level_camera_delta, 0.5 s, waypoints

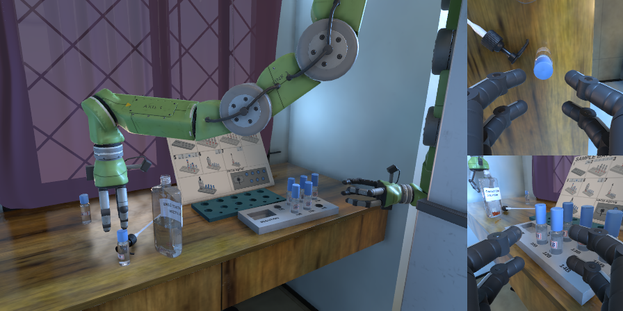R 366 355 934, -99 0 11, 11 0 99, 45, tips 18 -31 146, 18 31 146, -18 31 146, -18 -31 146. L -273 333 675, 0 100 -1, 41 -1 -91, 38, tips 18 27 147, 18 -27 147, -18 -27 146, -18 27 146. Base. Camera 1206, 0 25 97, 100 -1 0

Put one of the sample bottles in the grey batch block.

R500500499500500500499t500501500i500499500m500500500r500500501 L496537500500500500493t500494500i500506500m500505500r500495500 B500500500
